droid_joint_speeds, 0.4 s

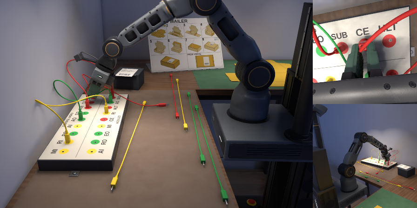R joints -2 32 92 0 29 0, 643 21 75, 46 2 -89, 4 -100 0, 11. Torso joints 437. Base. Camera 373 971 442, 4 -92 -40, -100 -4 0

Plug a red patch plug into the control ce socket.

[0.00, 0.03, 0.04, 0.00, -0.07, -0.01, 1.00, 0.000, 0.000, 0.000, 0.000]
